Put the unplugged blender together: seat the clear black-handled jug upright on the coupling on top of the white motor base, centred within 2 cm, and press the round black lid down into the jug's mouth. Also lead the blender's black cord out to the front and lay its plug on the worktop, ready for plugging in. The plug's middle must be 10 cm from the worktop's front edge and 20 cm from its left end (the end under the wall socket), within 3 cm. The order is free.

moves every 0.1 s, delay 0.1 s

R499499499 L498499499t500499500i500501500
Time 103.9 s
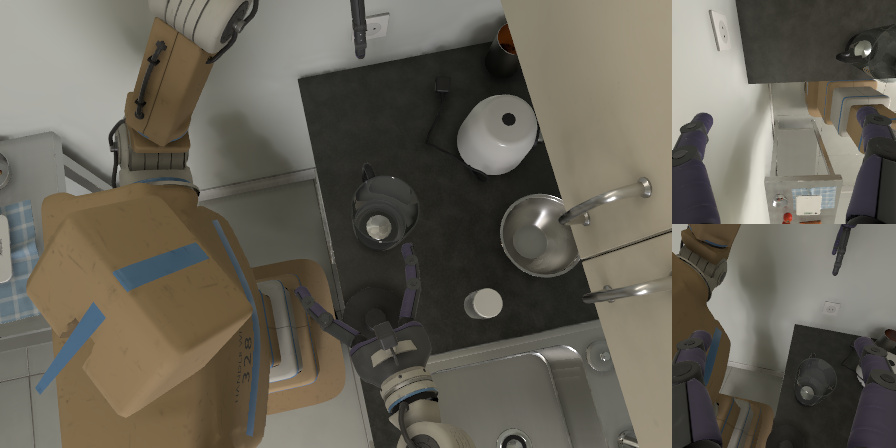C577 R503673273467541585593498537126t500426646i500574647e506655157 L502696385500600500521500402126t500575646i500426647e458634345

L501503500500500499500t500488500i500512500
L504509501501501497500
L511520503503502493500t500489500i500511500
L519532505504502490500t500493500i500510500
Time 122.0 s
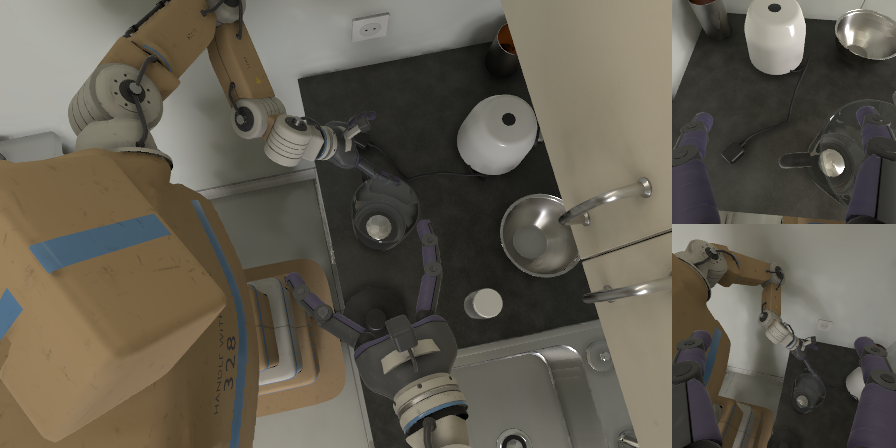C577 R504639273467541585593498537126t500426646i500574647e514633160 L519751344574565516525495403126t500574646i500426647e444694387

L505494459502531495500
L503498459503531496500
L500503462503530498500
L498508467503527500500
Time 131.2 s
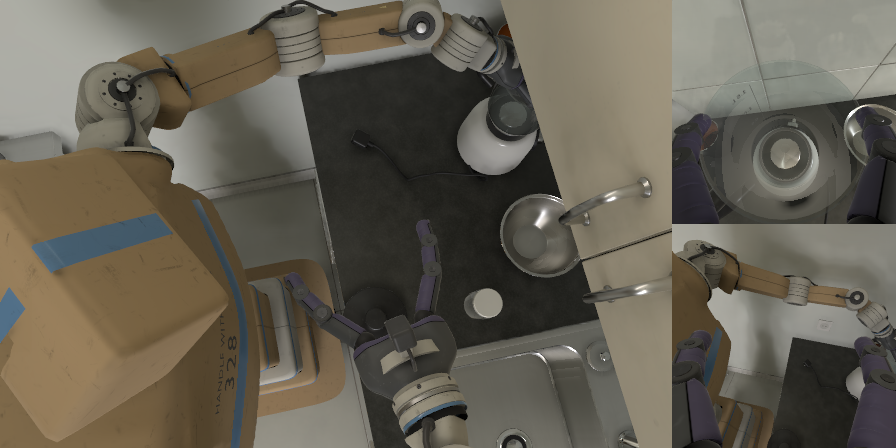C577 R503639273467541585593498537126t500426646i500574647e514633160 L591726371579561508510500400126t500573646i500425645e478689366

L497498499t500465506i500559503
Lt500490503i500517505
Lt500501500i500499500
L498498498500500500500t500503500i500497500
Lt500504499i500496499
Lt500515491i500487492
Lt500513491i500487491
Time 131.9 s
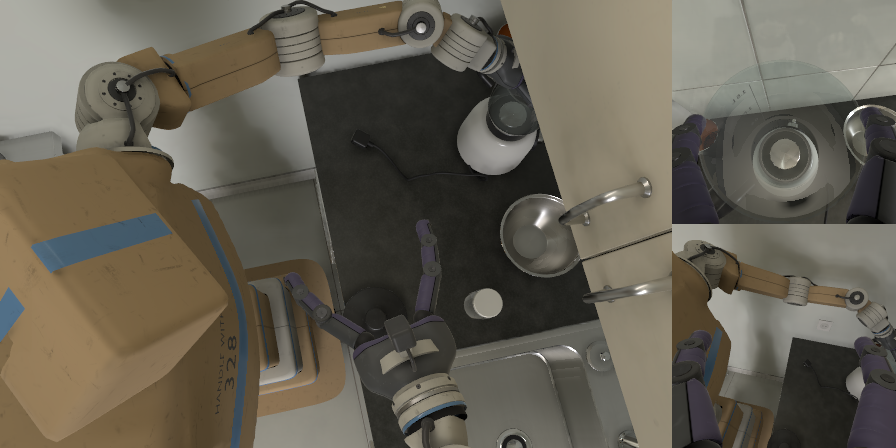C577 R503639273467541585593498537126t500426646i500574647e514633160 L591726371579561508510500401126t500578645i500420644e478689366

Lt500508494i500491493
Li500498498
Li500502501
hold
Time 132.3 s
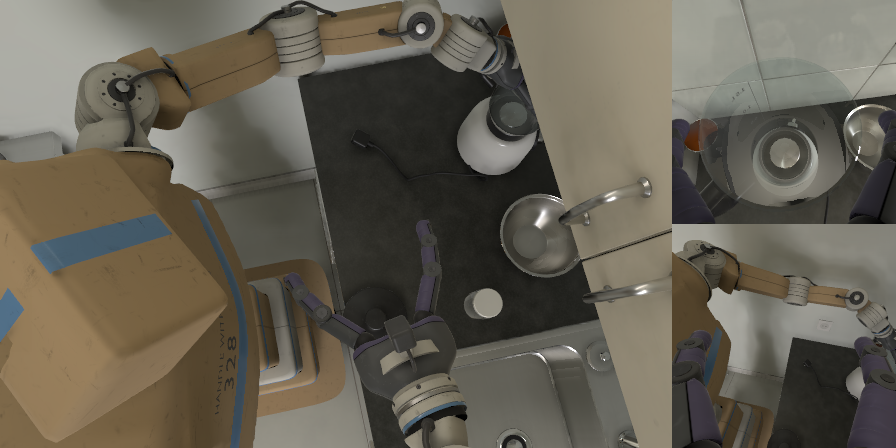C577 R503639273467541585593498537126t500426646i500574647e514633160 L591726371579561508510500401126t500589637i500410636e478689366

hold
Li500501501
L496497499
L494495499
L492491499
L491487498
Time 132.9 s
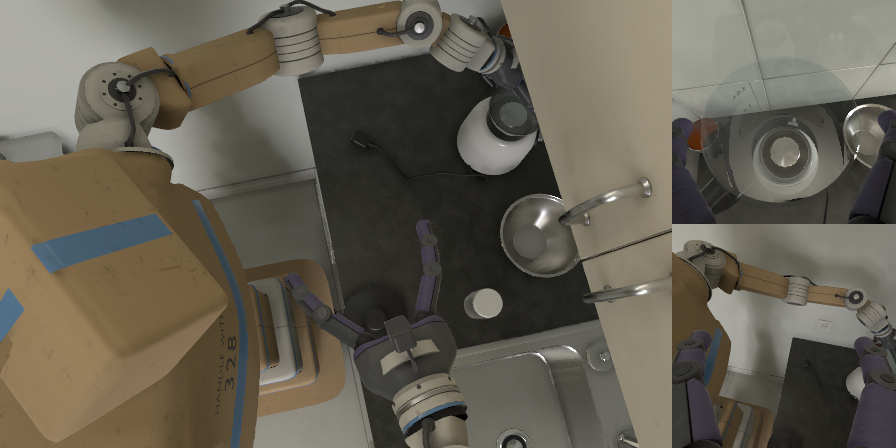C577 R503639273467541585593498537126t500426646i500574647e514633160 L590726371579561508510500401126t500589637i500412638e477689367

L490486498
L491486498
L493489499e500501499
L495492499e501502497
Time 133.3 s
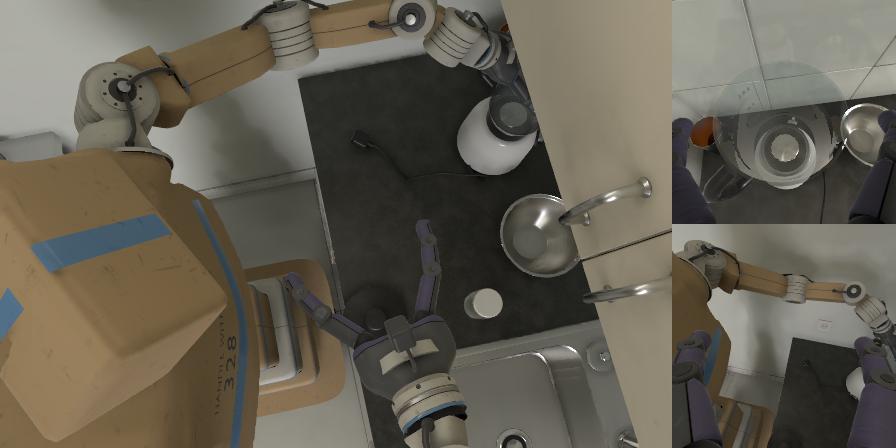C577 R503639273467541585593498537126t500426646i500574647e514633160 L587721370579561508510500401126t500589637i500412638e475689369

L496496498e502501497
hold
hold
L497497499t500499501i500502502
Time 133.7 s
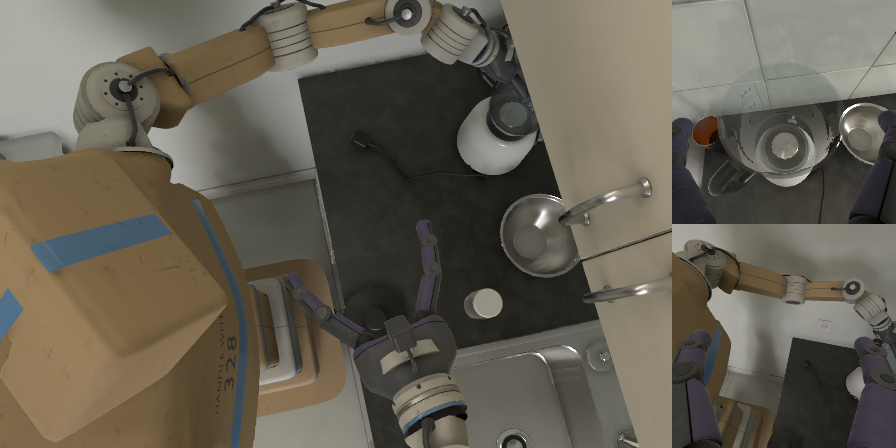C577 R503639273467541585593498537126t500426646i500574647e514633160 L586719370579561508510500400126t500589637i500412638e475690369

L492493498501502499500t500488508i500513508
L484490496502506497500t500488508i500514508
L472490487502511494500t500488507i500515507
L462493476501514492500t500490503i500513503
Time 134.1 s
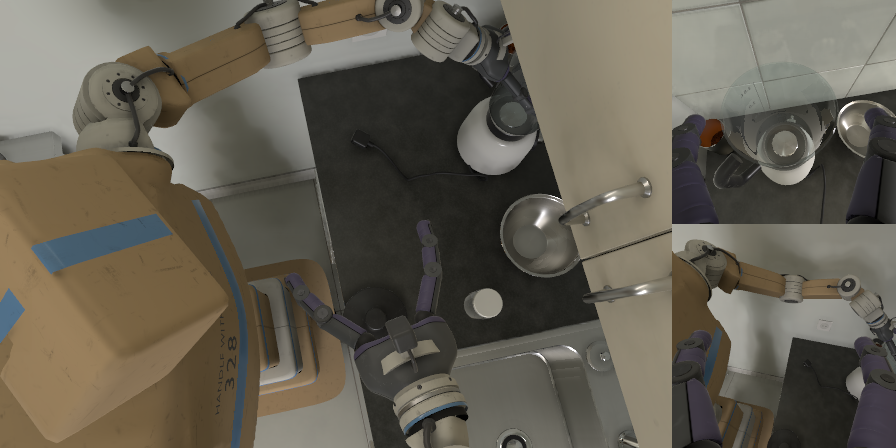C577 R503639273467541585593498537126t500426646i500574647e514633160 L581717369581559505504502400126t500579644i500422645e472692371

L456502463501516491500t500492501i500510501
L456513453501517491500t500494500i500513500
L460521448500516492500t500496500i500512500
L463526445499515492500t500491500i500512500e462525498
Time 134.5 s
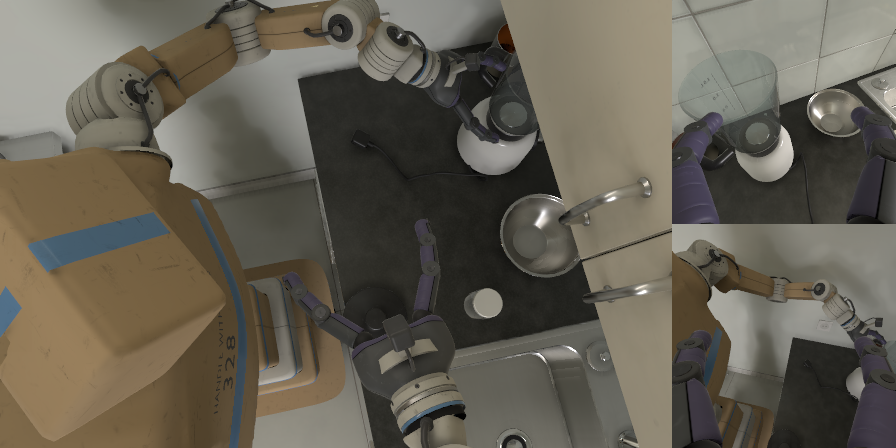C577 R503639273467541585593498537126t500426646i500574647e514633160 L564719353586549487483505402114t500569646i500438647e455702378

L466530444499514494500t500490500i500512500
L468531446499513495500t500491500i500512500
L470532446499513497500t500492500i500512500
L471532446499512498500t500493500i500505500
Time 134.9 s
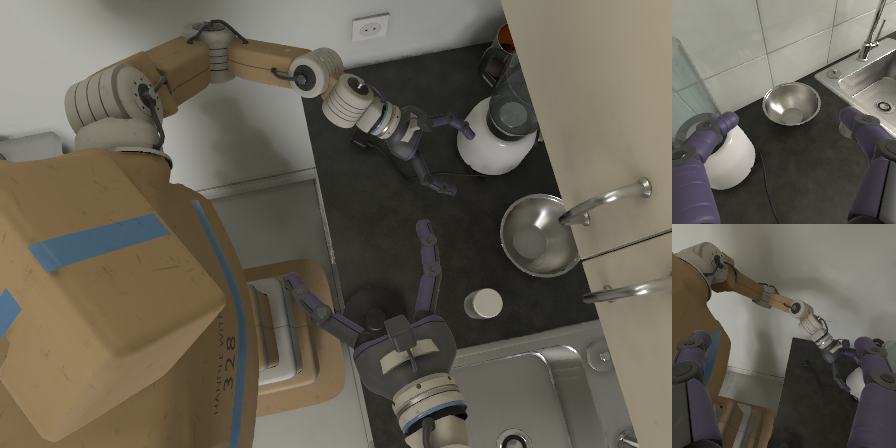C577 R503639273467541585593498537126t500426646i500574647e514633160 L550732330586542470464505407089t500558646i500452647e440712375

L472533447500511499500t500492500i500505500
L473534448501511500500t500491500i500503500
L474536447501511501500t500491500
L474537447502511502500t500499500i500507500
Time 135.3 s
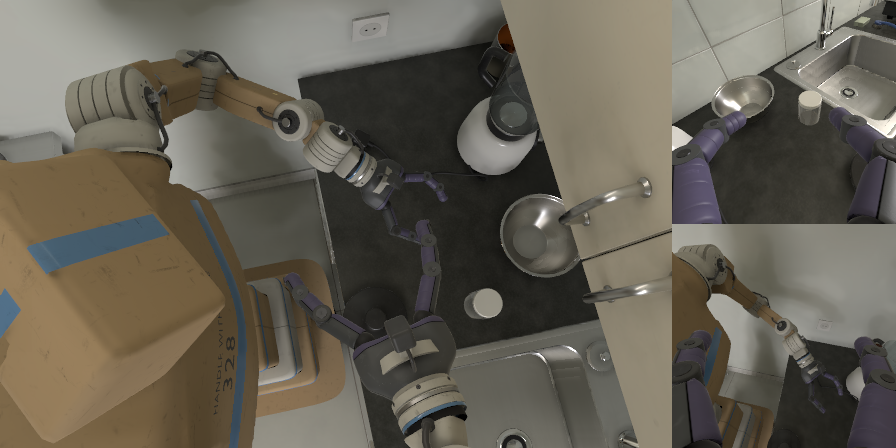C577 R503639273467541585593498537126t500426646i500574647e514633160 L539747307580541456449506414073t500548646i500458647e433721366

L475538448503510503500t500486499i500527495
L476538450503510504500t500498500i500499500e502512476
L476540451504509505500t500497500i500494501e504511476
L476543454504509505500t500503500i500486502
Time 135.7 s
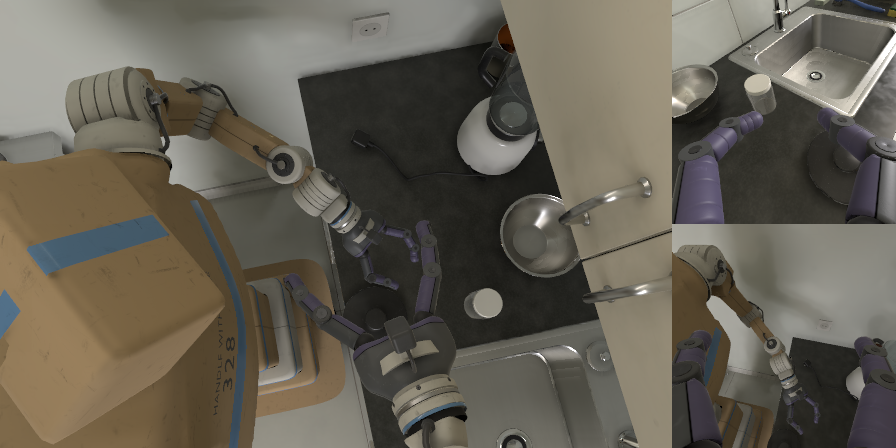C577 R503639273467541585593498537126t500426646i500574647e514633160 L528764285570547447437507423053t500539646i500470646e431728355

L478546457504508506500
L479550461504506506500
L483549472501503505500
L487547482499500504500
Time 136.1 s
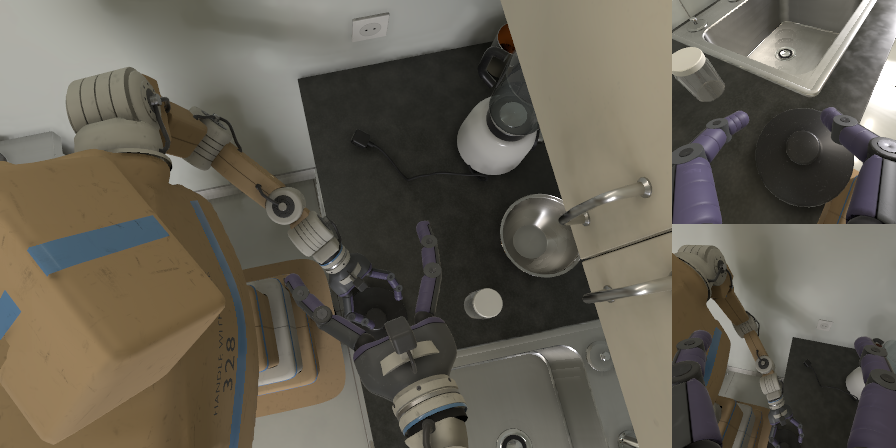C577 R503639273467541585593498537126t500426646i500574647e514633160 L519785267561555443429505430065t500541646i500460647e433732343

L492535493498499503500
L495523499497498501500
L498510502
hold
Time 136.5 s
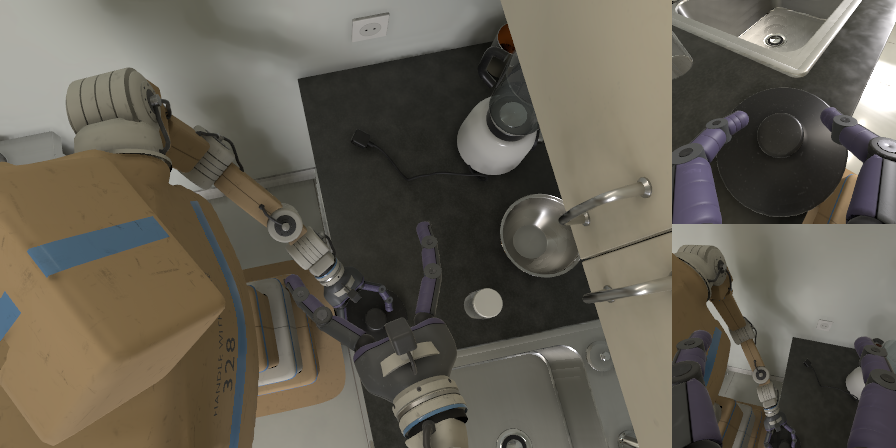C577 R503639273467541585593498537126t500426646i500574647e514633160 L517799264560554442430501428065t500542646i500459647e434734335

L499499501
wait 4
L499499501
hold
hold
hold
L499500501t500497500i500504500
L499501502t500491499i500512498
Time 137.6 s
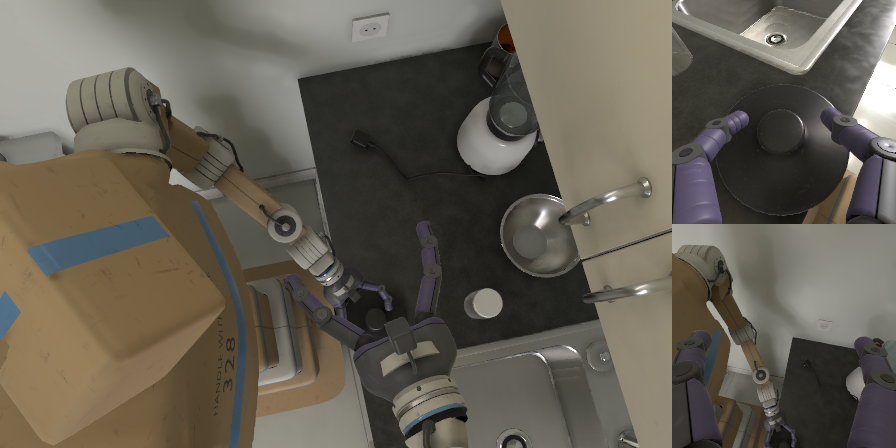C577 R503639273467540585593498537126t500426646i500574647e514633160 L517799264560554442430501428065t500542646i500459647e434734334

L499502502t500496500i500506499
L499504502t500501500i500498500
L499504502
L499504502
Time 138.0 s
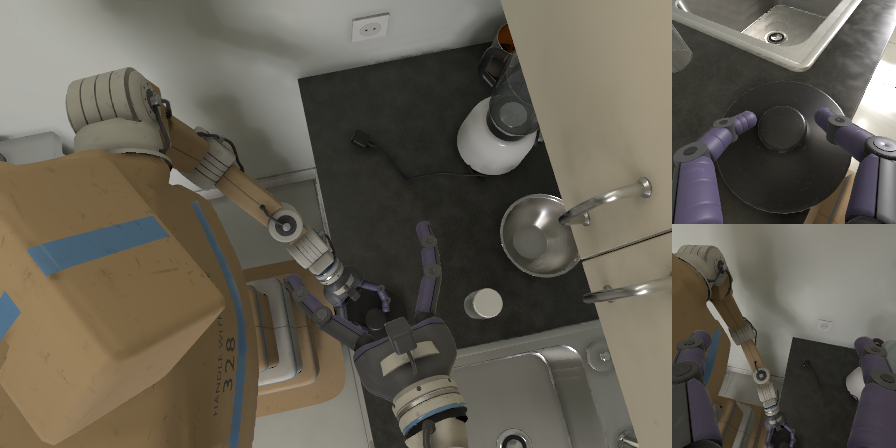C577 R503639273467541585593498537126t500426646i500574647e514633160 L517801265560555442430501428053t500537646i500466646e435734334

L499504502
L499504501
L499504501
L499504501
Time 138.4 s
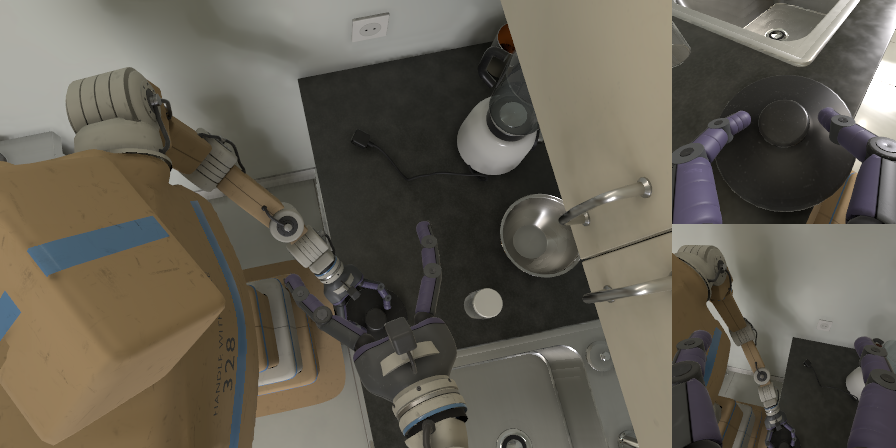C577 R503639273467541585593498537126t500426646i500574647e514633160 L517803266560554442430501428061t500539646i500461647e435734333

L499505501
L499504500
L499504500
L499498501
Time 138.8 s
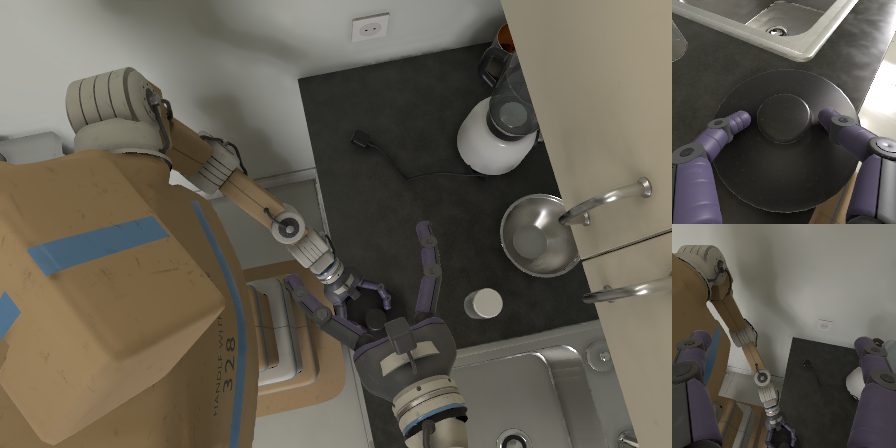C577 R503639273467541585593498537126t500426646i500574647e514633160 L517805266561554442430501428061t500539646i500461647e436733332

L498498501
hold
L499499500
hold
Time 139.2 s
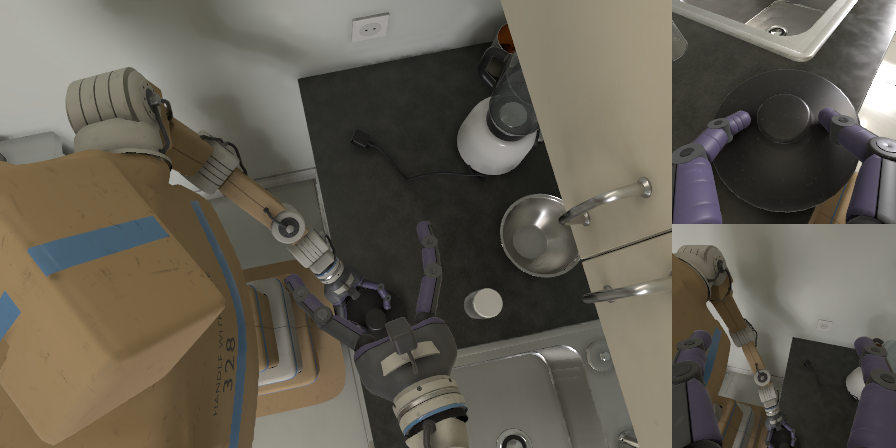C577 R503639273467540585593498537126t500426646i500574647e514633160 L517805266560554442430501428061t500539646i500461647e436734332

hold
Lt500491500i500509500
Lt500488500i500512500
Lt500488500i500512500
Lt500495500
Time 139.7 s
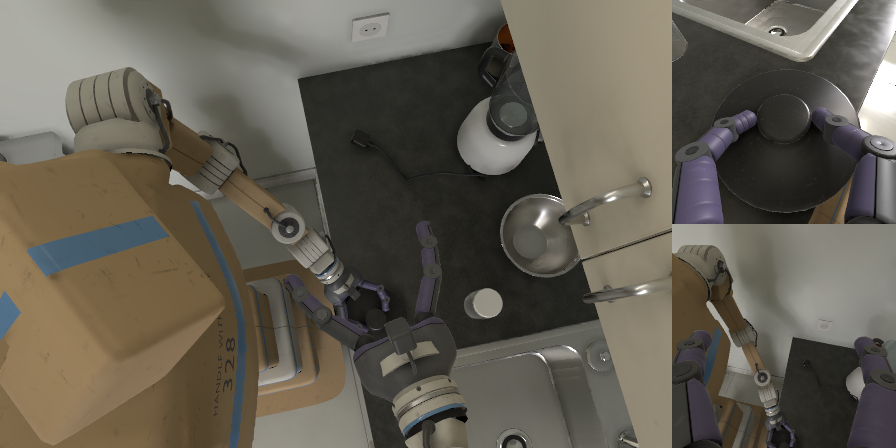C577 R503639273467540585593498537126t500426646i500574647e514633160 L517805266560554442430501428048t500532646i500468647e436734332

Lt500488497i500519495
Lt500473490i500541482
Lt500460480i500556466
hold
Lt500459480i500556465
hold
